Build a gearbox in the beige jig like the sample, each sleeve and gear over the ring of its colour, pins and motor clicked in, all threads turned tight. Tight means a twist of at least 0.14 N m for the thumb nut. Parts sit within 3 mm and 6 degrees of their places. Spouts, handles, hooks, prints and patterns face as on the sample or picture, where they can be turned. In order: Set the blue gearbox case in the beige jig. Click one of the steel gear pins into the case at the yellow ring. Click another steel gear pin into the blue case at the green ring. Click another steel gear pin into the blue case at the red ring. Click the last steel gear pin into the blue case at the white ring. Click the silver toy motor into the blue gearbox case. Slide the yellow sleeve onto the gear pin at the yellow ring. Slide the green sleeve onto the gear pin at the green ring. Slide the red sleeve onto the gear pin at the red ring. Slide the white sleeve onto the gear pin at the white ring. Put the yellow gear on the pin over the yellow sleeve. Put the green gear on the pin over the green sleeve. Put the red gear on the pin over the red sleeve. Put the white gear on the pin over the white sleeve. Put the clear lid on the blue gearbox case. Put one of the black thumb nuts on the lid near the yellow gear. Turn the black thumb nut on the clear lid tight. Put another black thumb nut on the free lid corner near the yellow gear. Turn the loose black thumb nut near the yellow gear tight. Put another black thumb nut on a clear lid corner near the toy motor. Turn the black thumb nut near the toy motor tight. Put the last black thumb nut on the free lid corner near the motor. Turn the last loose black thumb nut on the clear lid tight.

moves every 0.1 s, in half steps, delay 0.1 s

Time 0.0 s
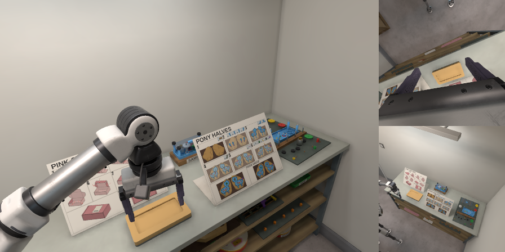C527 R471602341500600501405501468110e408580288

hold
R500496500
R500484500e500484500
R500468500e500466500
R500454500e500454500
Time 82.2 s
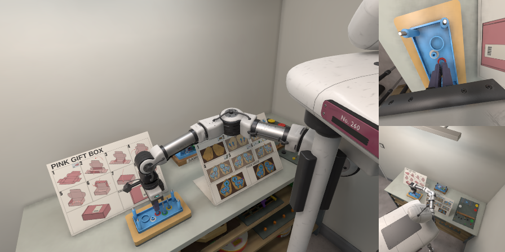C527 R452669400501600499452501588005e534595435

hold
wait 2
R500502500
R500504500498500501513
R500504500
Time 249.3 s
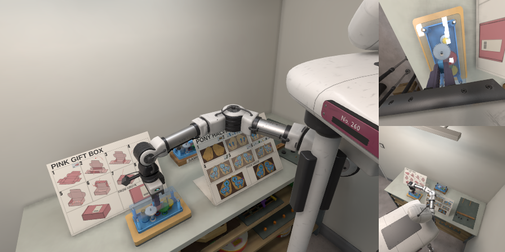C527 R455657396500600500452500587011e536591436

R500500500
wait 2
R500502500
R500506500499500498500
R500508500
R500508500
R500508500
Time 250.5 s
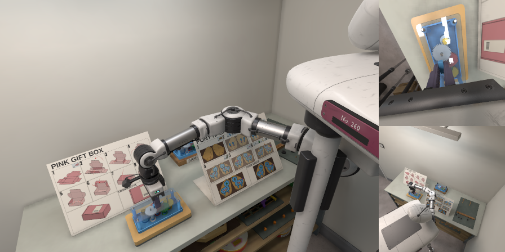C527 R455659396501600500452501587011e535593436

R500508500
hold
hold
hold
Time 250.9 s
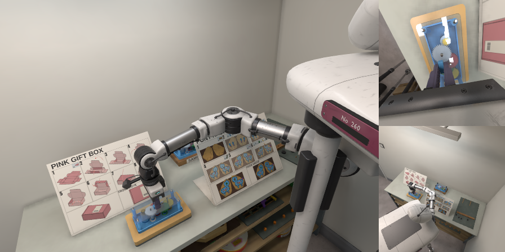C527 R455660396501600500452501587011e535594436

R500502500500500500510
hold
hold
hold
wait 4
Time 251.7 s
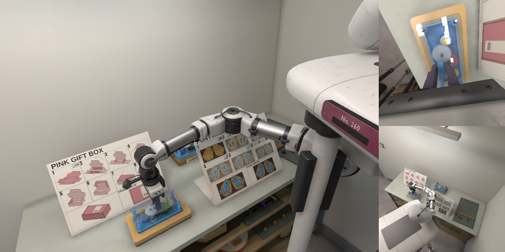C527 R455661396501600500452501587021e535594436

R500488500500500500513
R503464501
R522446506500496500500
R554440514500490500500e543472545
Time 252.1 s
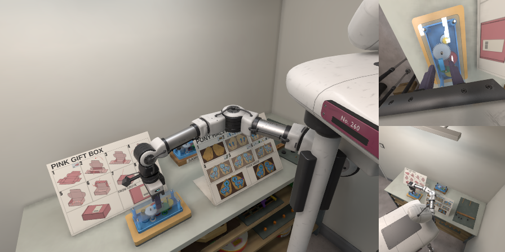C527 R456654396501600500451501587034e537590437

R586452524500488500500
R602470530500486500500
R609486532500486500500
R610494533499486498500
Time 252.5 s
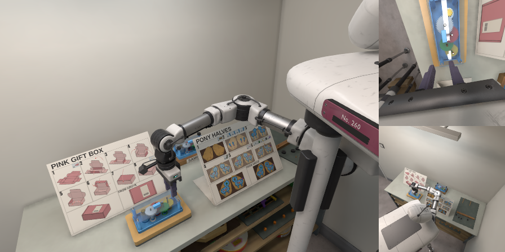C527 R476647402500600500442500582034e552586451

R611496535499486498500
R610498538499486498500
R609500541501486497500
R608500543501486497500
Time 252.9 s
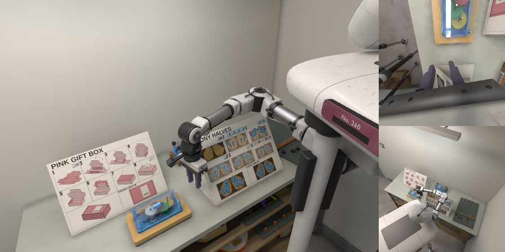C527 R498646410500600500435500576034e572584463

R608500543500486500500
R608500543500486500500
R608502543499486498500
R607502546499486498500e624512515
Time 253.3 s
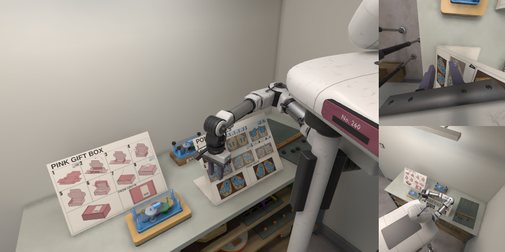C527 R521646419499600500427499569034e596584469

R607502546499486498500e629518508
R607502546499488498500
R606502544501486497500
R605502547502486499500
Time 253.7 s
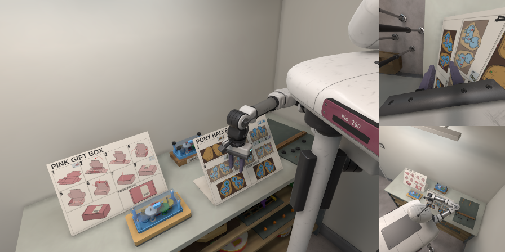C527 R543647428500600500421500561034e624587469

R605502547500486500500
R605502547499488498500
R603502547499486498500e634528436
R602502550501486497500e625530427
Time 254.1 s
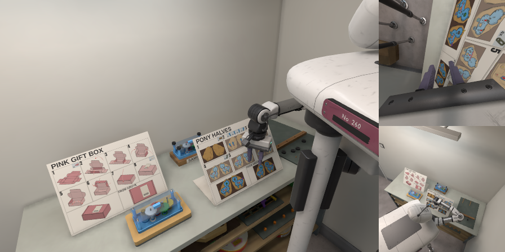C527 R564647438499600500415499553034e653591458

R601504553501486497500
R602504554501486497500
R598506556500486500500
R597508559500486500500
